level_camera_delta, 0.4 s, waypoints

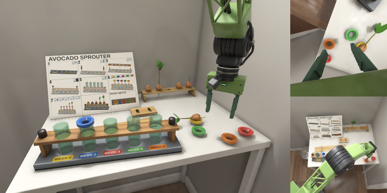R 261 293 521, 0 100 0, -82 0 57, 69. Base. Camera 402, 0 40 92, 100 1 0

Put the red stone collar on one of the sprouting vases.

R613538519500502500500 B500500500
